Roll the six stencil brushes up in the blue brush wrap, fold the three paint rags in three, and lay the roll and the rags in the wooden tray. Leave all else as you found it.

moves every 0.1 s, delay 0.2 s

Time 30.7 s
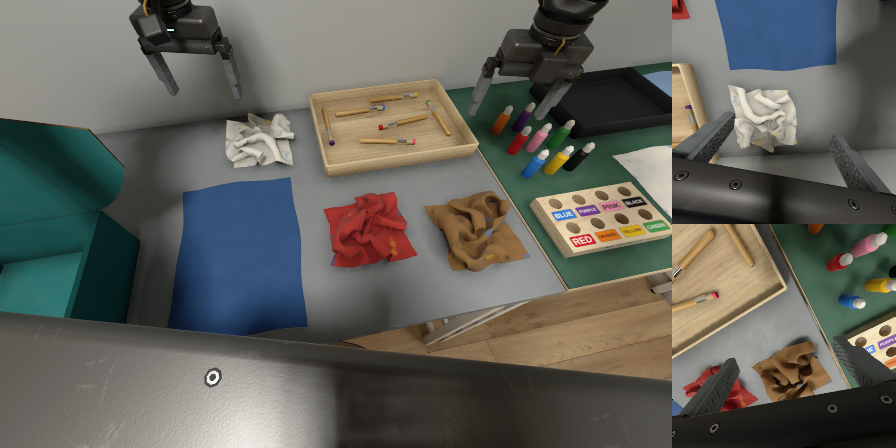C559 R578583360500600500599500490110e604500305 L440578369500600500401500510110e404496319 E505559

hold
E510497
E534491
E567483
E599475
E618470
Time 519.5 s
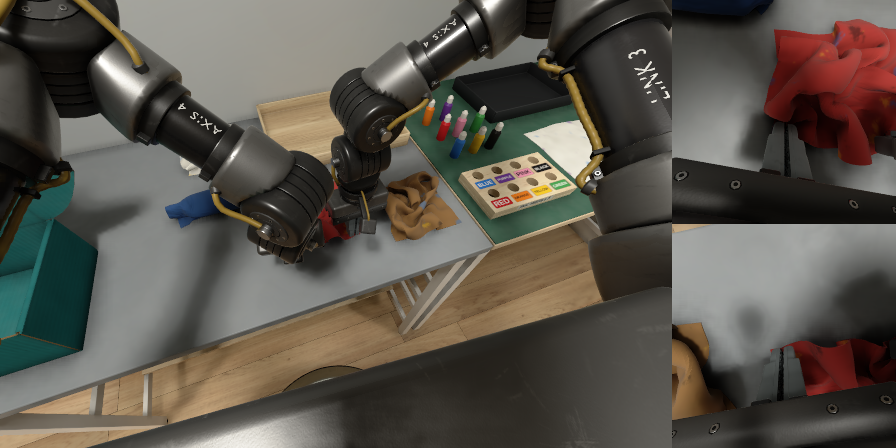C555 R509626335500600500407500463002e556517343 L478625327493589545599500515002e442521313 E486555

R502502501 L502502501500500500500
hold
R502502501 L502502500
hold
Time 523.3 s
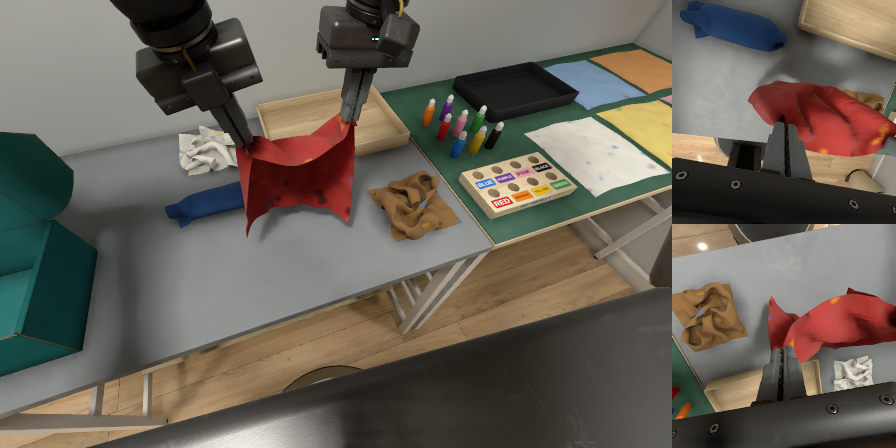C555 R504559344483599499408484465002e575482319 L467559331513598512593483532002e405486288 E486555

R499493501 L499493500
hold
R500500500
hold
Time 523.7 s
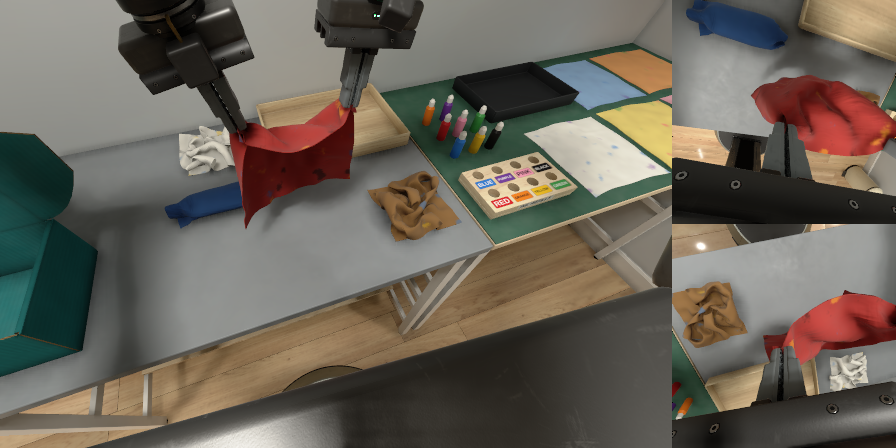C555 R504556344482598499408483465002e575480318 L467556331514598511593483533002e405485287 E486555

hold
hold
hold
hold
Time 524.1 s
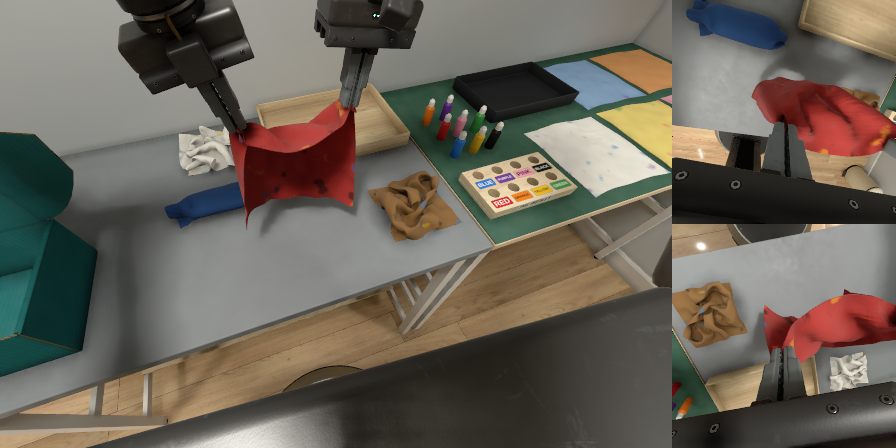C555 R504556344482598499408483465002e575480318 L467556331514598511593483533002e405485287 E486555

hold
hold
hold
hold
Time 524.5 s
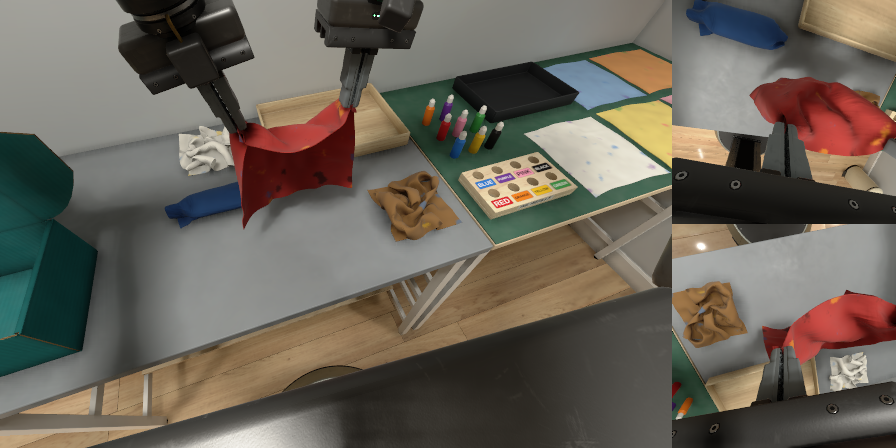C555 R504556344483598499408483465002e575480318 L467556331514598511593483533002e405485287 E486555

hold
hold
hold
hold
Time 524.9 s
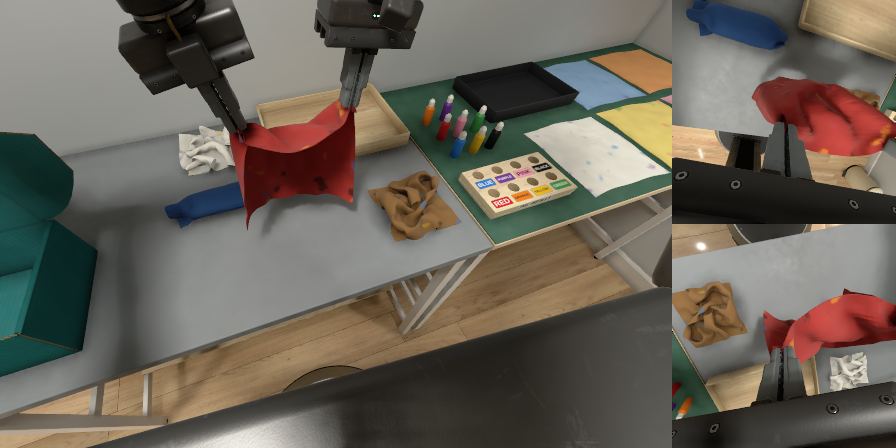C555 R504556344483598499408483465002e575480318 L467556331514598511593483533002e405485287 E486555

hold
hold
hold
hold
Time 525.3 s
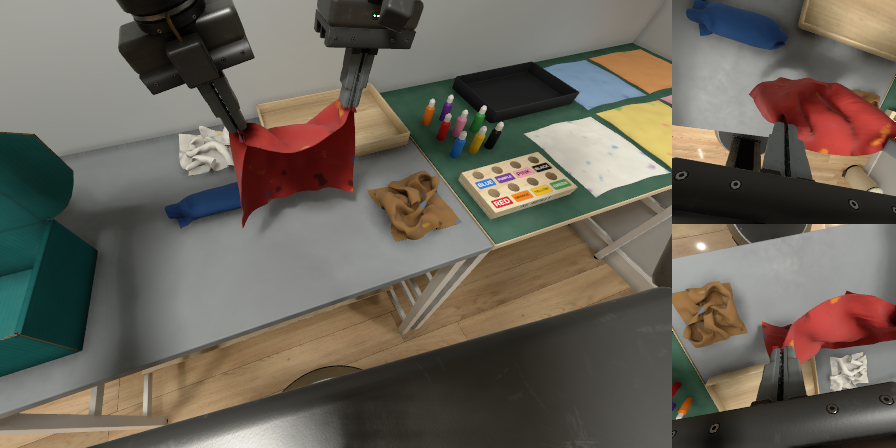C555 R504556344482598499408483465002e575480318 L467556331514598511593483533002e405485287 E486555

hold
hold
hold
hold
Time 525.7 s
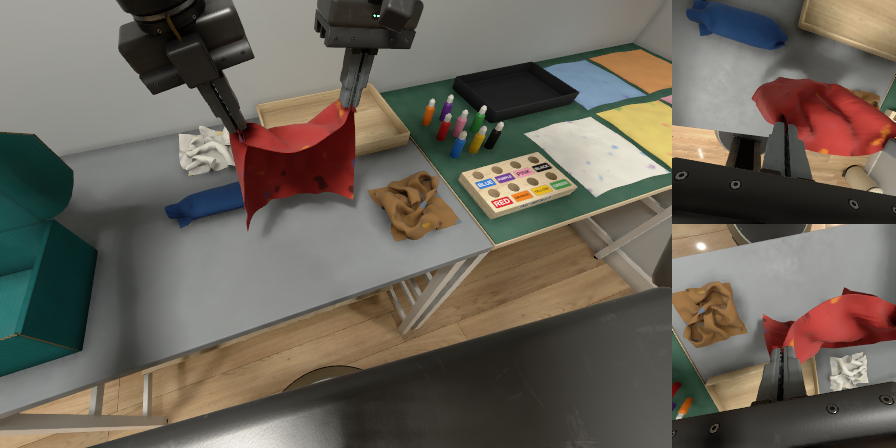C555 R504556344483598499408483465002e575480318 L467556331514598511593483533002e405485287 E486555

hold
hold
hold
hold
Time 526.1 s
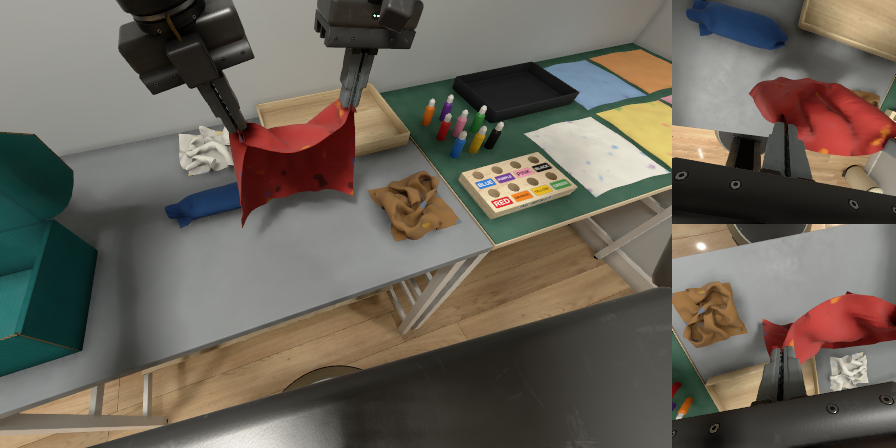C555 R504556344483598499408483465002e575480318 L467556331514598511593483533002e405485287 E486555

hold
hold
hold
hold
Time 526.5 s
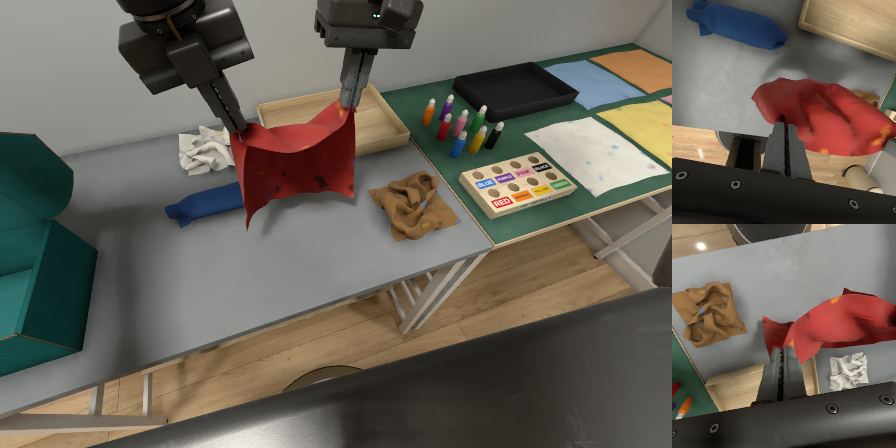C555 R504556344483598499408483465002e575480318 L467556331514598511593483533002e405485287 E486555

hold
hold
hold
hold
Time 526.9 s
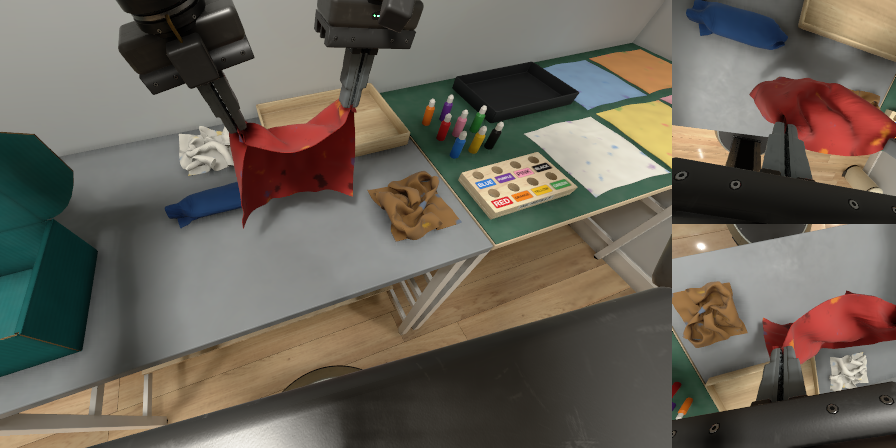C555 R504556344483598499408483465002e575480318 L467556331514598511593483533002e405485287 E486555

hold
hold
hold
hold
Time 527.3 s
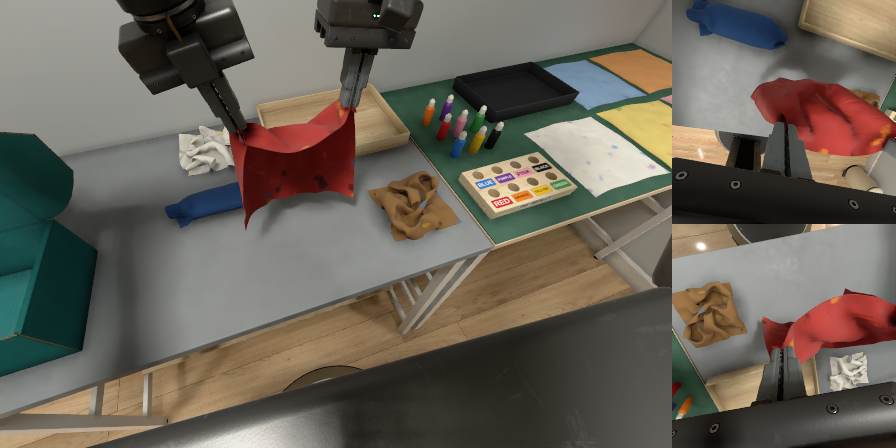C555 R504556344482598499408483465002e575480318 L467556331514598511593483533002e405485287 E486555

hold
hold
hold
hold
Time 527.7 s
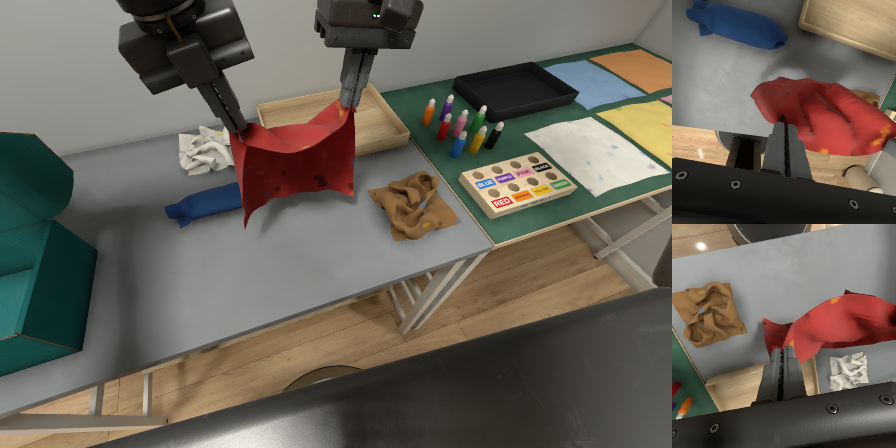C555 R504556344483598499408483465002e575480318 L467556331514598511593483533002e405485287 E486555

hold
R500500501499500499500 L499500501498500500500
R500501503497500498500 L498501502496500500500
R500502505495501496500 L496502503494500500500
R500503506494500495500 L494502504492500500500
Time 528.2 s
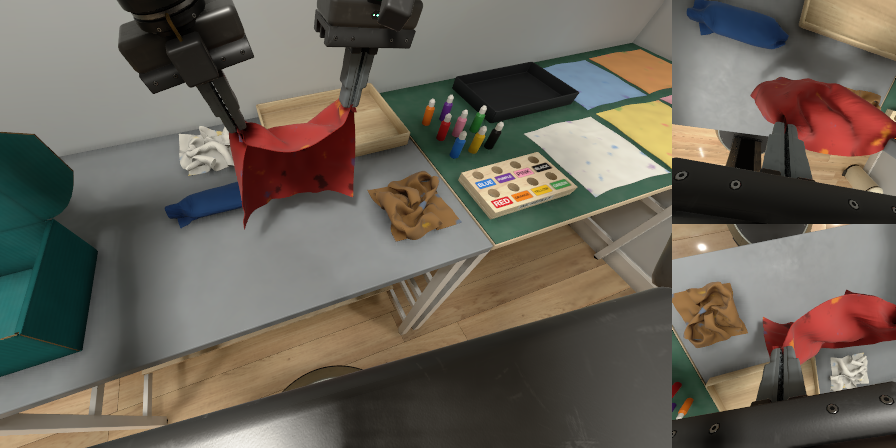C555 R504556345484599497407484466002e574480318 L466556331514599508593484533002e406485287 E486555

R499502506493500494500 L494502505491500500500
R500502506493500493500 L494503505490500500500
R500502507493500493500 L495503504490500500500e516499505
R501503507493500493500 L494503504490500501500e518497503
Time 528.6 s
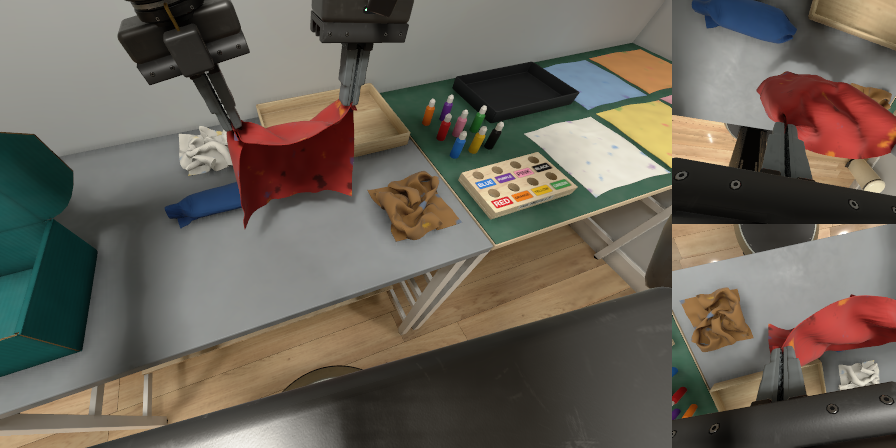C555 R504557347491599488406488467002e565480319 L464557333514599496593488535002e409486290 E486555

R500503506493499494500 L495502504492501501500e518496503
R500502505495499495500 L496501504493501500500e516497503
R500501504496500496500 L496501503494500500500
R500501503496500497500 L497501502495500500500
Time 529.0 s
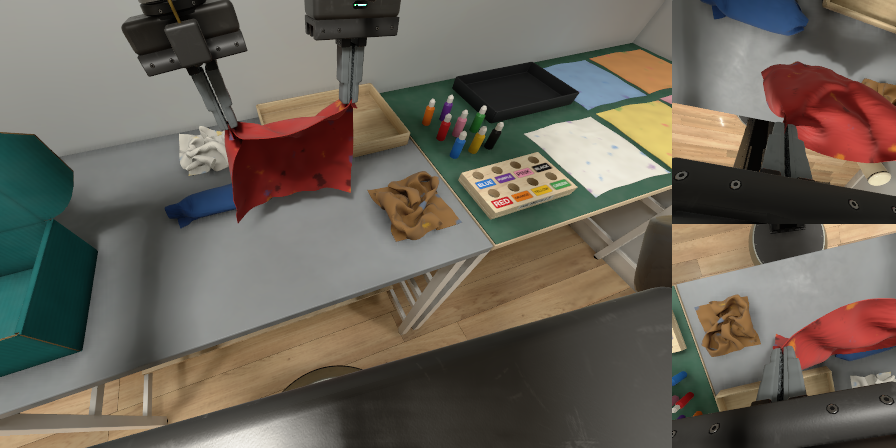C555 R504559350500598479406493467002e553481319 L462558335514598484593493535002e416485291 E486555

R501501502497500497500 L497501501496500500500
R500501502498500498500 L498501501497500500500
R500500501
hold
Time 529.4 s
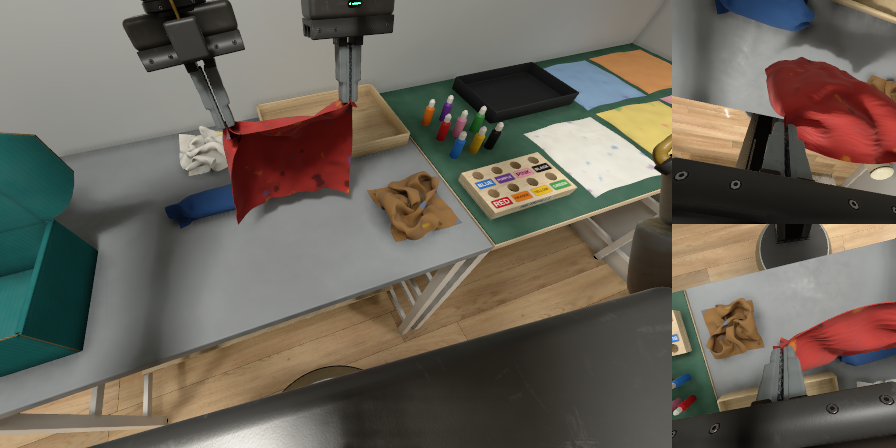C555 R504559351504597475405495468002e547482319 L461559335514597478593495536002e420486292 E486555

hold
hold
hold
hold
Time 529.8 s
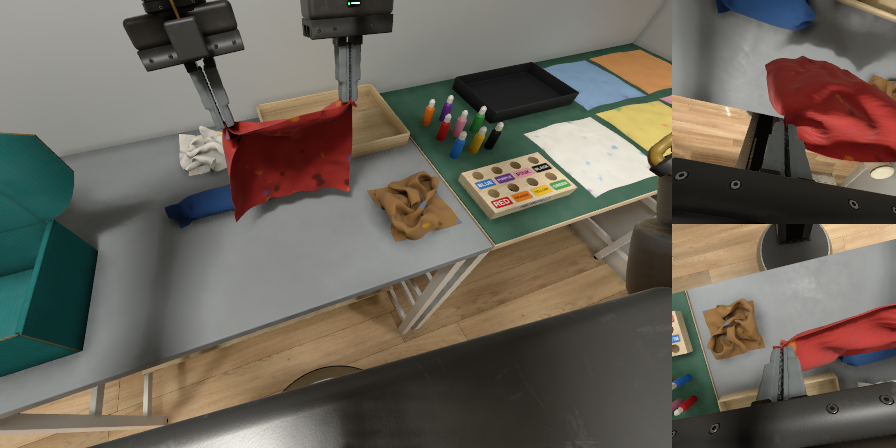C555 R504559351504597474405495468002e547482319 L461559336514596478593495536002e420486292 E486555

hold
hold
hold
L500500500500500500509
hold
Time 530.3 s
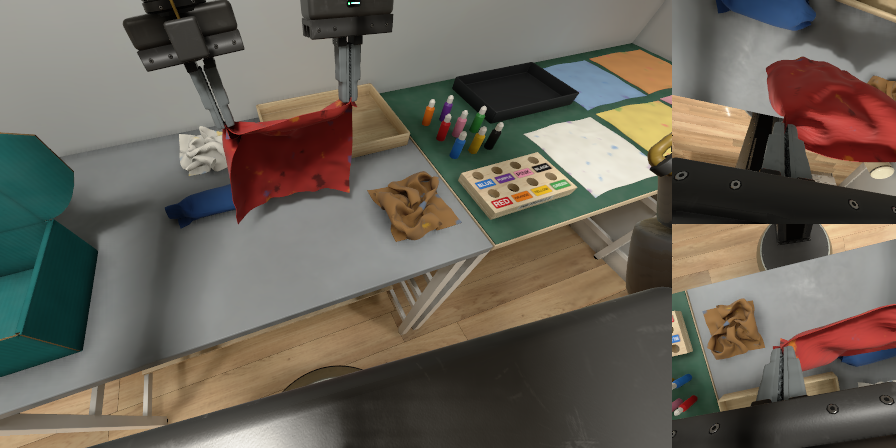C555 R504559351504597474405495468002e547482319 L461559336514597478593495536002e420486292 E486555

L499500500
L498500499
L497500498
L496499498
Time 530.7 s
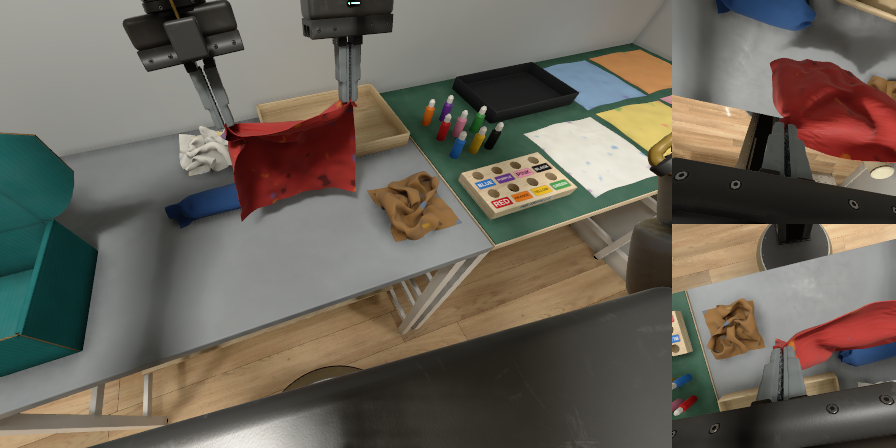C555 R504559351504597474405495468002e547482319 L461559336514596478593495536003e420486292 E486555

L496499498
L497500499
hold
hold
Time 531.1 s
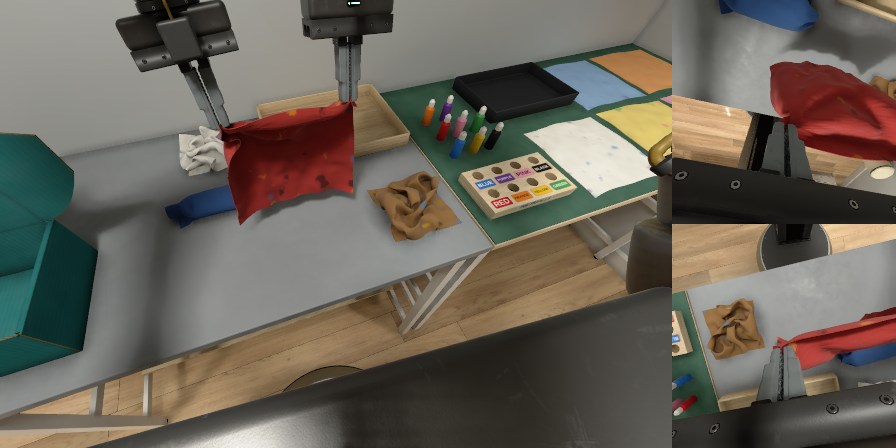C555 R504559351504597474405495468002e547482319 L459559335514597478593495536003e418485292 E486555

hold
hold
hold
hold
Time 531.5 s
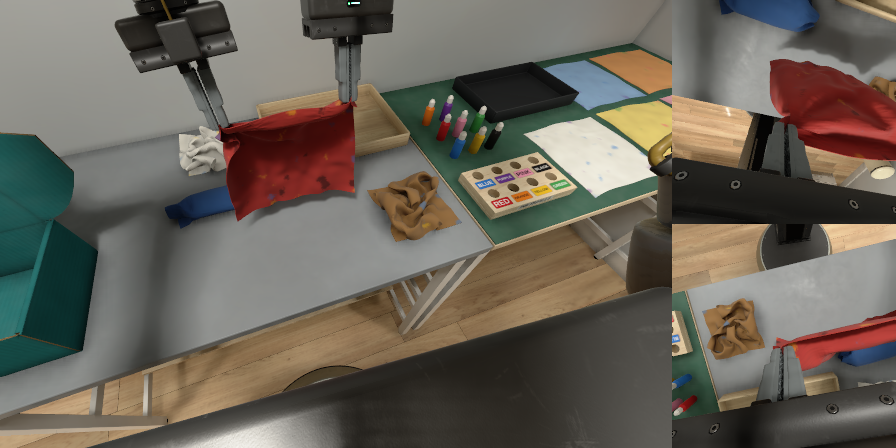C555 R504559351504597474405495468002e547482319 L459559335514596478593495536003e418485292 E486555

hold
hold
hold
hold
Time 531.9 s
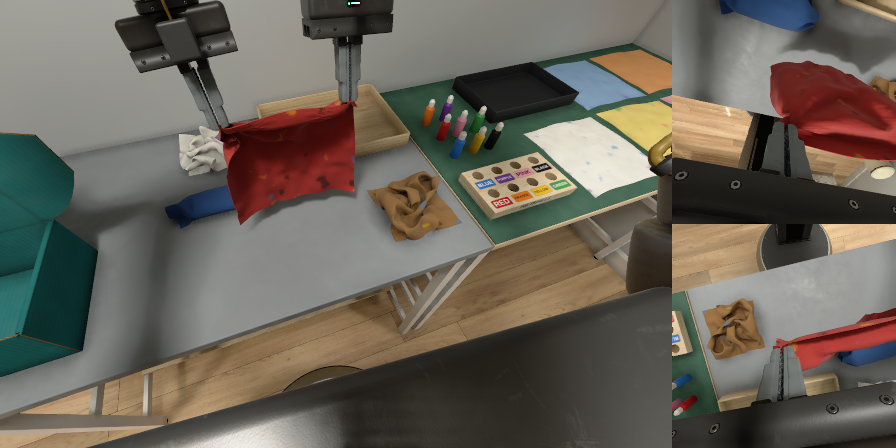C555 R504559351504597474405495468002e547482319 L459559335514596478593495536003e418485292 E486555

hold
hold
R499506502500500500506 L499507502500500500506
R498513505 L498515504
R498519505 L498522505
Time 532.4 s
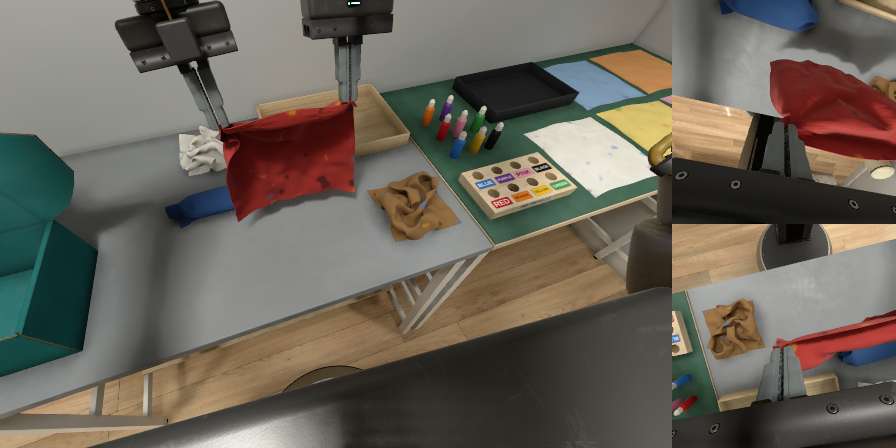C555 R504559351504597474405495468002e547482319 L459559335514597478593495536003e418486292 E486555

R499521504501500500500 L499524504
R502521497 L502523497501500501500
R504519490502500501500 L505521490503500501500
R505517484503500501500 L506518485503500501500
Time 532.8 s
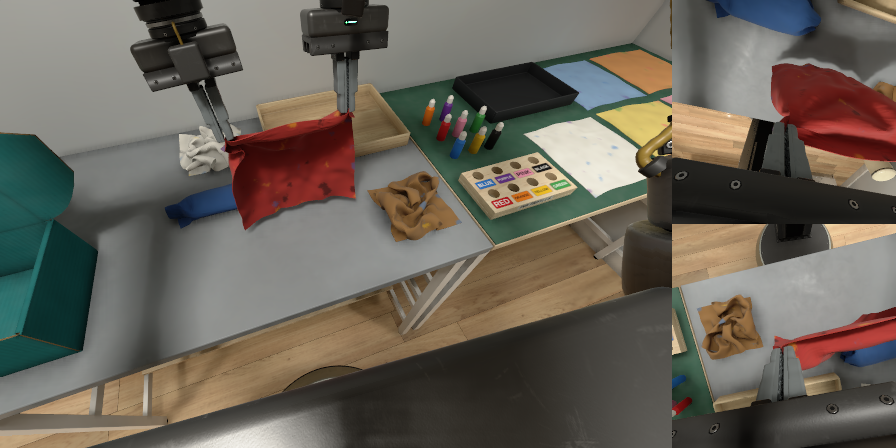C555 R504567353504597475405495468002e549486324 L459568336514596477593495536002e415491296 E486555

R506516482503500501500 L507517482503500501500
R506516482503500501500 L507515481503500501500
R507516482503500502500 L507515481503500501500
R507516481503500502500 L507515481503500501500
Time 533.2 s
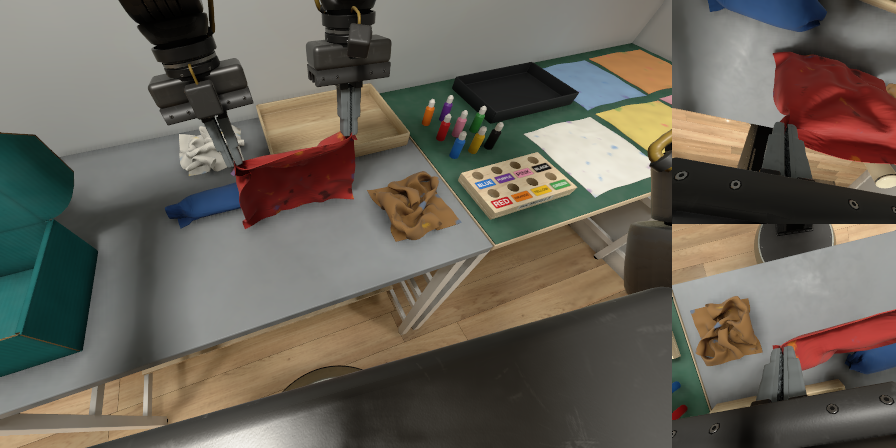C555 R506574347503598478406495468002e558489327 L461575331512598482593495535002e409495297 E486555

R508515481503500501500 L507515481503500501500
R507514481503500501500 L507514481503500501500
R507514480503500501500e514502500 L506514481503500501500
R507514480504500502500 L507514481504500501500
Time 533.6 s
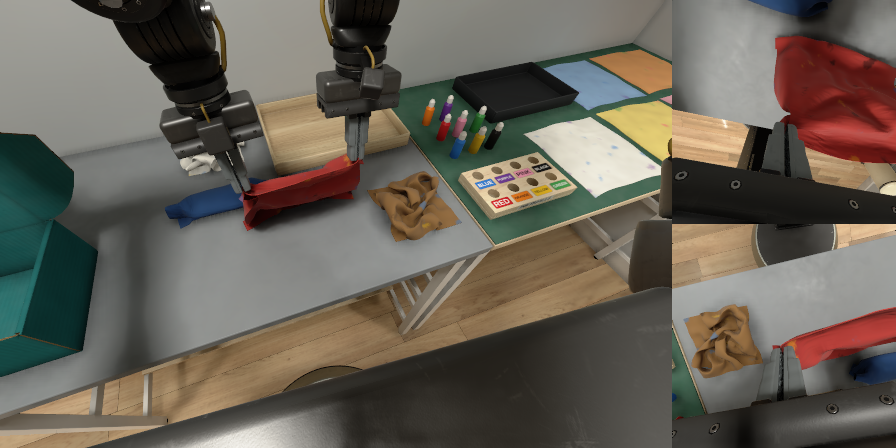C555 R508580340501599483406495467002e566491329 L464582323510598486593495535002e405498297 E486555

R508514481504500502500 L507514480504500502500e501501501
R507514481504500502500 L507513480504500502500e504499501
R507514481504500501500 L507513481504500502500
R507514481504500501500 L507513481504500501500
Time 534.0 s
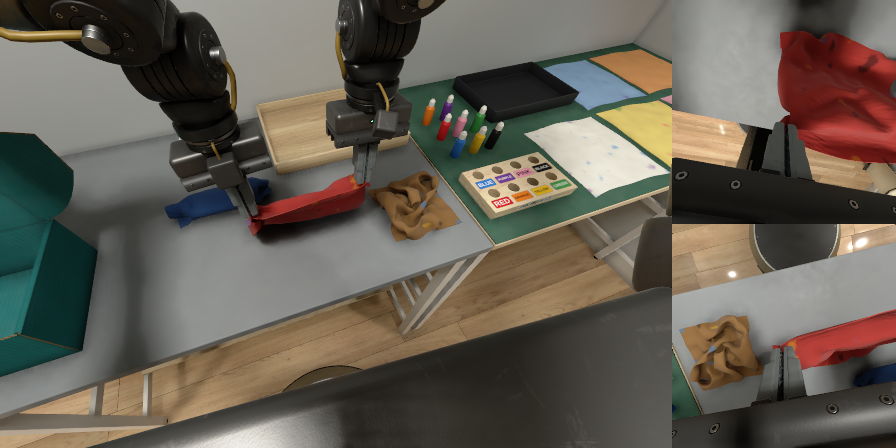C555 R511586332499599488406495467002e571492329 L466587315508599492594495535002e405498298 E486555

R507513481504500501500 L507513481504500501500
R507513482504500502500 L507512482504500501500
R506511484504500502500 L506511484503500502500
R505509487 L505509487503500502500
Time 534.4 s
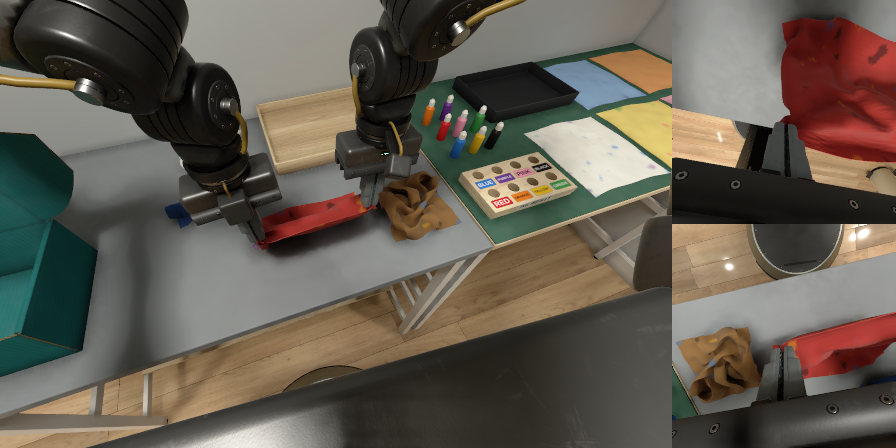C555 R514591324497600494406495467002e573494330 L469592308507600497594495535002e408499299 E486555

R503506490502500501500 L503507490
R502504495 L502504494501500500500
hold
R500500500 L500500500
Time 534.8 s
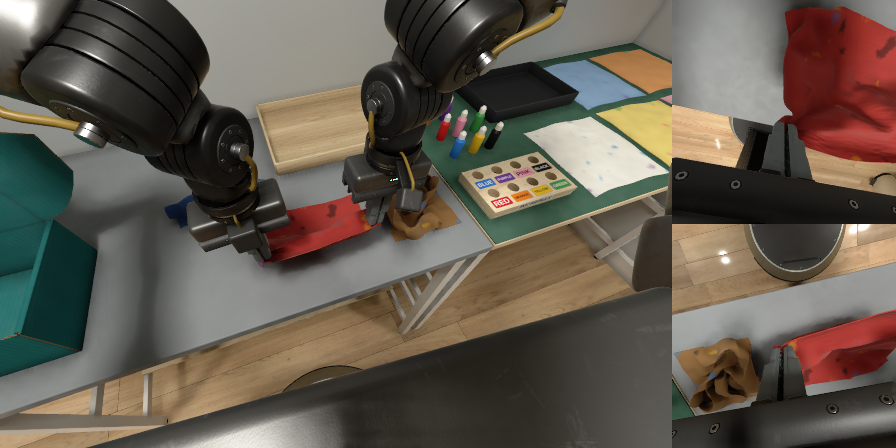C555 R516595319495600498406494466002e573495330 L471596303505600501594495535002e411500301 E486555

hold
hold
hold
R498497507499500499500 L497497507499500500500
